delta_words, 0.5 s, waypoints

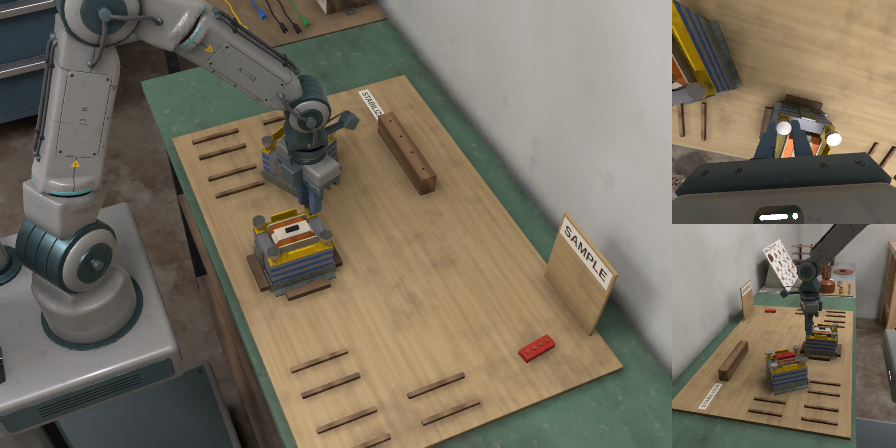R -51 1020 938, 0 100 0, 67 0 -75, 21. Base. Camera 1138, 0 76 66, 100 1 0

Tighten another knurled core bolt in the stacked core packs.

R near 1 cw 3 close 21
